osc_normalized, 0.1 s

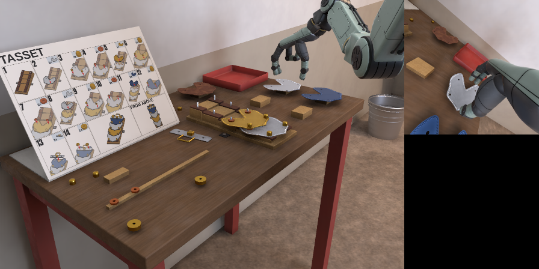R 628 -307 874, 0 0 -100, 99 15 0, 77, tips 19 8 149, 31 104 150, 8 104 150, -13 49 80. Base. Camera -190 783 1277, 69 -58 -43, -65 -76 -1

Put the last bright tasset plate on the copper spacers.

[0.000, -0.001, -0.004, 0.000, 0.000, 0.000, -0.38, 0.000, -0.014, 0.000, 0.000, 0.014, 0.000, 0.000, 0.015, 0.000, 0.000, 0.000, 0.000, 0.000, 0.000, 0.000]
